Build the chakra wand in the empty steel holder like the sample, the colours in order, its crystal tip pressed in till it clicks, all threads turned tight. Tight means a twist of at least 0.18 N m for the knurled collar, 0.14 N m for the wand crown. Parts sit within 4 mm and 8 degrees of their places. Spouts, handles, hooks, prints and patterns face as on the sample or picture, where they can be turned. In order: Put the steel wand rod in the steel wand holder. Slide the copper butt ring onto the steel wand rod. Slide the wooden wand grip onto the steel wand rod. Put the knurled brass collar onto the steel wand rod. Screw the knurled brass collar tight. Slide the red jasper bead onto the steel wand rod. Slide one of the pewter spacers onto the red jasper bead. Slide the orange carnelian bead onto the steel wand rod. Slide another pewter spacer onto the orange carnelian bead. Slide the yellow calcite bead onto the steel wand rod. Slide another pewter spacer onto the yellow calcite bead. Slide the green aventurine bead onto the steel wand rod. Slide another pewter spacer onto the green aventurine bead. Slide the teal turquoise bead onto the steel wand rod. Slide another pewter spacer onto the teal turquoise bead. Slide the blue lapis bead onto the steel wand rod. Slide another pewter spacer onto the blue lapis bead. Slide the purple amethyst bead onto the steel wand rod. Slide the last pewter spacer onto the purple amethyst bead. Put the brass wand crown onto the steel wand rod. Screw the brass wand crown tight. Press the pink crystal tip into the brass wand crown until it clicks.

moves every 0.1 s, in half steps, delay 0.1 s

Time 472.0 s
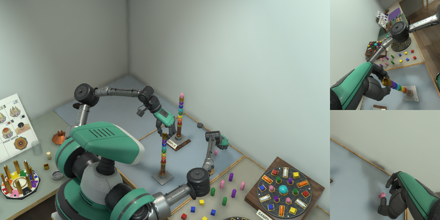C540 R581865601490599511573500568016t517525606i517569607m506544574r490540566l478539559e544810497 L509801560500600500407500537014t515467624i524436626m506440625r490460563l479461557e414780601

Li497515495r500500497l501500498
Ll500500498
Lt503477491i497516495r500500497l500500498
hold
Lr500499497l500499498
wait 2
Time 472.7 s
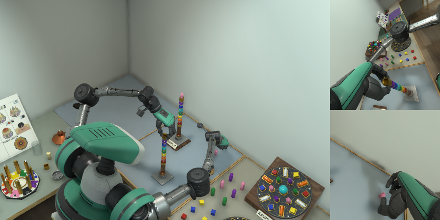C540 R581865601490599511573500568016t517525606i517569607m506544574r490540566l478539559e544810497 L509801560500600500407500537013t515467624i524436626m506440624r491459557l479459552e414780601

Lr499499499l500499498
L499496499
hold
Lr500499499
Lt504474489i497518493m500509495
Lt504471488i497519493m500511495r500498499
Lt505470487i497520493
hold
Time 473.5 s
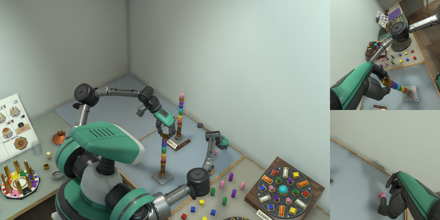C540 R581865601490599511573500568016t517525606i517569607m506544574r490540566l478539559e544810497 L509801560500600500407500537013t514467624i524436626m507440624r490457556l478458551e414780601

hold
hold
L499496499500514500500
L500496500500530500500
L501496499500536500500e521514504
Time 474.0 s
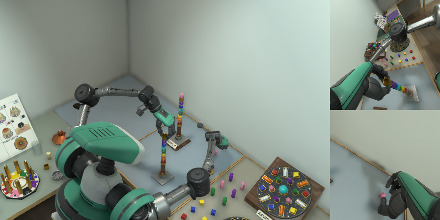C540 R581865601490599511573500568016t517525606i517569607m506544574r490540566l478539559e544810497 L509801560500600500411500546012t514466624i525436626m507442624r490457556l478458551e416782602

L501496499500536500500i495520492
L500496497500536500500t505473489i496519493m499507497
L500496497500536500500t505479492i496519493m499503498
L497498497500536500500t501493498i500505499m499502500e523510500
L497498497500534500500t501490496i499507498m500504499
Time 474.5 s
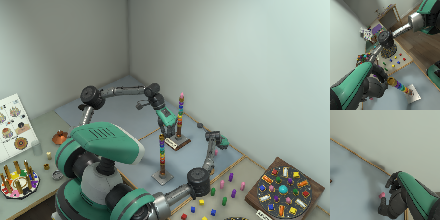C540 R581865601490599511573500568016t517525606i517569607m506544574r490540566l478539559e545810497 L509801560500600500430500572000t516452620i522444624m506447622r490457556l478458551e422785603

L497500497500522500500t499508505i501494502m501498504r500503510l501503509
Lt499506504m501499503
L497500500m500501502
Lt500501501i500499500
Lt502489496i499507498m499506497r500500499l500499499
